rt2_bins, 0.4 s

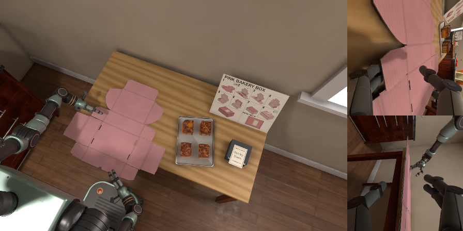R 271 -79 809, 57 82 -8, 6 6 100, 79, tips 0 -49 146, 12 47 147, -12 47 147. L 570 177 843, 11 -75 -65, -16 -66 74, 59, tips 0 39 146, 12 -37 146, -12 -37 146. Base. Camera 213 -458 2208, 35 14 -93, 38 -93 1

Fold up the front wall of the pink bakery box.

0 125 117 169 135 174 137 95 128 128 128 128 128 128 128 128 128 128 128 128 128 128 128 131 128 128 128 128 128 128 128 128 128 128 128 128
